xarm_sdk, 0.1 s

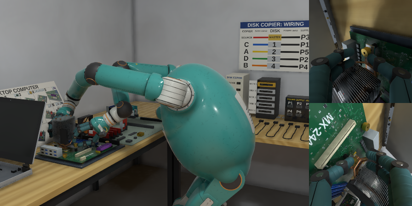R 481 213 66, 81 21 -55, 40 49 77, 22, tips 0 -21 146, 12 18 147, -12 18 147. L 601 162 66, 6 76 -65, -34 -60 -73, 24, tips 0 22 146, 12 -19 147, -12 -19 146. Base. Camera -86 1540 500, 17 -97 -19, -98 -18 -1
right.set_servo_cartesian([481.3, 212.9, 66.0, 125.5, 18.5, 117.0])
right.set_gripper_position(146)
right.move_thumb(0.0, -20.7, 145.8)
right.move_index(11.5, 17.8, 146.9)
right.move_middle(-11.5, 18.3, 146.9)
left.set_servo_cartesian([600.7, 162.1, 65.8, -131.9, 13.0, -15.9])
left.set_gripper_position(160)
left.move_thumb(0.0, 21.6, 145.9)
left.move_index(11.5, -19.4, 146.6)
left.move_middle(-11.5, -19.0, 146.5)
base.move(0.0, 0.0, 0.0)

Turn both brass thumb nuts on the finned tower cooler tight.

right.set_servo_cartesian([480.9, 194.7, 66.0, 125.3, 18.4, 117.0])
right.set_gripper_position(127)
right.move_thumb(0.0, -18.2, 145.1)
right.move_index(11.5, 18.0, 147.0)
right.move_middle(-11.5, 18.4, 146.9)
left.set_servo_cartesian([612.4, 148.8, 64.8, -131.8, 13.2, -15.8])
left.set_gripper_position(151)
left.move_thumb(0.0, 19.3, 145.5)
left.move_index(11.5, -19.2, 146.2)
left.move_middle(-11.5, -18.2, 146.4)
base.move(0.1, 0.4, 0.0)
